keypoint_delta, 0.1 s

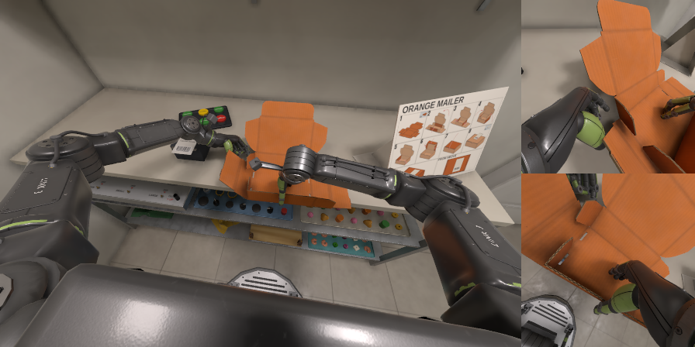R 74 518 293, -5 95 -30, 11 30 95, 73, tips 17 15 128, 20 105 124, 2 101 123, -12 107 121, -28 104 102. L -65 512 448, 56 67 -50, -50 -21 -84, 29, tips 14 -16 124, 15 -77 125, 6 -44 74, -10 -40 66, -22 -39 59. Base. Head 8 54. Camera 1410, 0 80 59, 100 0 0

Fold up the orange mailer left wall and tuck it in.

R501519502501486481501503485t500501500i501501500m501502501r500500500l500500500 L522502512487490483492496478t500501500i500500500m500500500r500500500l500499499 B500500500
